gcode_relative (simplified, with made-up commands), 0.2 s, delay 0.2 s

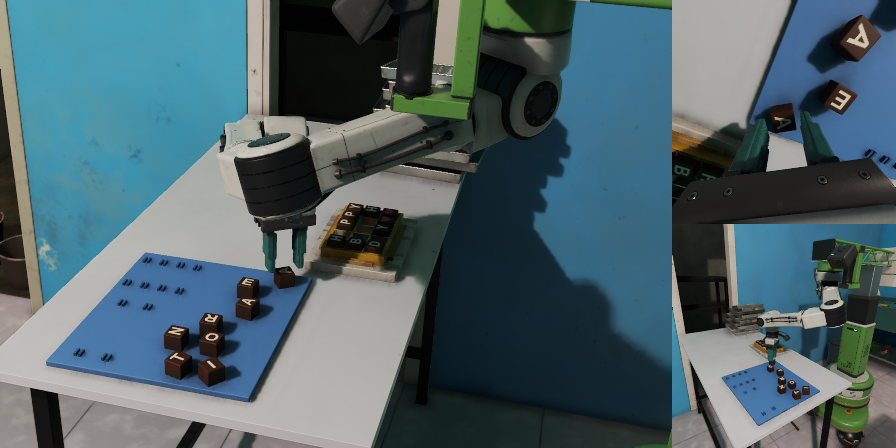R 677 -54 56, 0 0 -100, 81 59 0, 40. Base. Camera 289 1256 811, 20 -87 -45, -97 -24 4

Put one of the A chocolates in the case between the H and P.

G91 G1 X0.1 Y0.3 Z-4.7
